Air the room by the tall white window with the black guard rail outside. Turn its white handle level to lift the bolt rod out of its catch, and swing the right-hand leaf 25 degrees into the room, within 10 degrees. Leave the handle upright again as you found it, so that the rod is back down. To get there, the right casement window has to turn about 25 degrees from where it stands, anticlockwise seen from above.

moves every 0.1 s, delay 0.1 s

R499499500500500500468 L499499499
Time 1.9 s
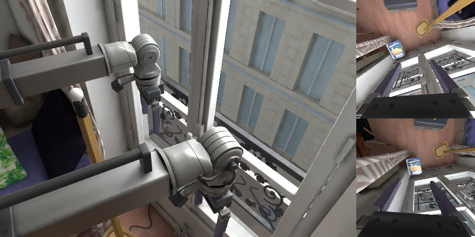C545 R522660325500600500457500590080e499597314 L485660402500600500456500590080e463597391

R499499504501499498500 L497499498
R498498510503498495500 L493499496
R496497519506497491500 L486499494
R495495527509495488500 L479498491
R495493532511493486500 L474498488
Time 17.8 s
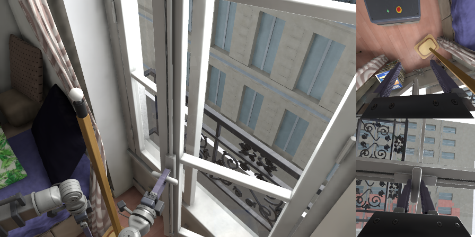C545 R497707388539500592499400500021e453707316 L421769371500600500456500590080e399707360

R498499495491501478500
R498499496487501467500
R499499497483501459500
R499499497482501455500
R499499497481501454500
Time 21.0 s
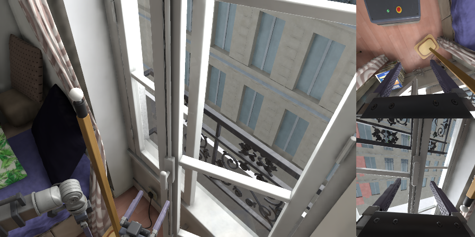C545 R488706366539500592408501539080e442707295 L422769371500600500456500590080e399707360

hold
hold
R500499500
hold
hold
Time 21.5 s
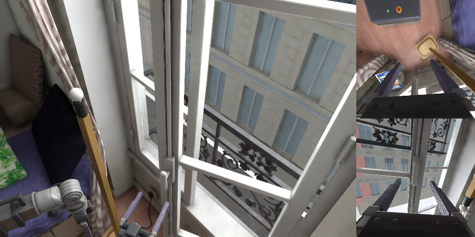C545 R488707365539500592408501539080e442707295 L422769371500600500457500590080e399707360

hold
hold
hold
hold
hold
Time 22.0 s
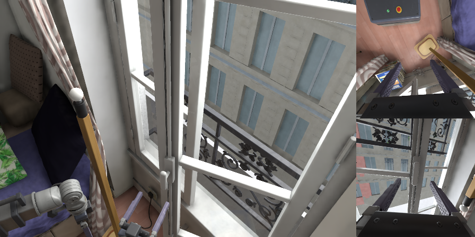C545 R488707365539500592408501539080e442707295 L422769371500600500457500590080e399707360

done
